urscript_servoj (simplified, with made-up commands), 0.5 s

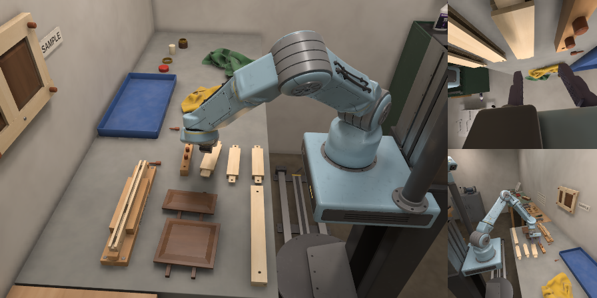R joints -51 52 -48 116 -13 44 -82, 481 8 83, -9 -63 -77, 99 -12 -1, 54. Torso joints 582. Base. Camera 408 843 745, 3 -77 -63, -100 -6 2
servoj([-0.8823, 0.9129, -0.8324, 2.0277, -0.2237, 0.7721, -1.4279])
rq_move(65)
set_torso([0.582])
set_base([0.000, 0.000, 0.0000])

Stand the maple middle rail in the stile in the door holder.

servoj([-0.9120, 1.0385, -0.8695, 2.1088, -0.2236, 0.6622, -1.3143])
